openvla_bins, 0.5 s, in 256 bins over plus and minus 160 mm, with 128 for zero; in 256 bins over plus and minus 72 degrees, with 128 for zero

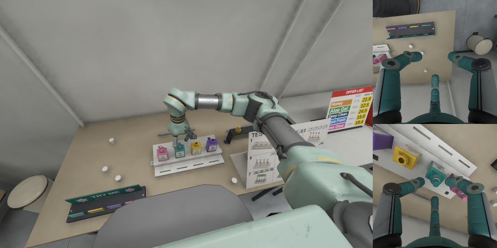R -33 79 634, 0 67 74, -97 17 -15, 46, tips 0 -31 147, 27 15 147, -26 15 146. L -513 102 304, 0 68 74, -80 44 -41, 58, tips 0 37 147, 32 -18 146, -33 -18 147. Base. Head -12 48. Camera 1518, 0 -67 -74

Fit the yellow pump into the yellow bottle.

182 105 133 128 104 102 82 128 128 128 128 128 128 128 128 128 128 128 128 128 128 128 104 128 128 128 128 128 128 128 128 128 128 128 128 128 128
